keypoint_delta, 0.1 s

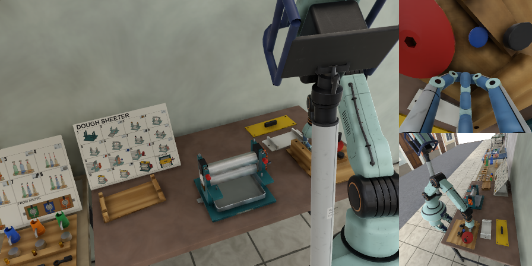R 425 951 1164, 0 100 -1, -88 -1 -48, 4, tips 0 -10 146, 4 6 145, 11 -6 136. Base. Camera 978, -5 57 82, 100 10 0

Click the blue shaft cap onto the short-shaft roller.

R500482500495499497503499501t500506501i502497502m486508510
